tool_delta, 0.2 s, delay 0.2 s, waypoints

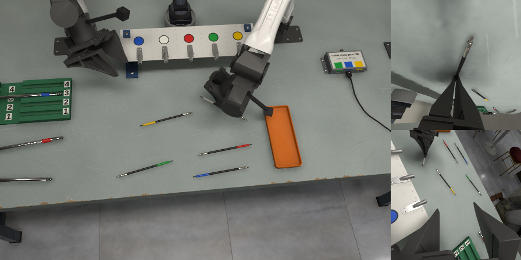R -151 769 529, 44 75 -50, -19 -47 -86, 75. L 124 927 508, -43 87 24, -48 0 -88, 5. Camera 940, 5 91 42, 100 -5 0

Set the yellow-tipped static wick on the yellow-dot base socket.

R500500500 L489517500500500501495
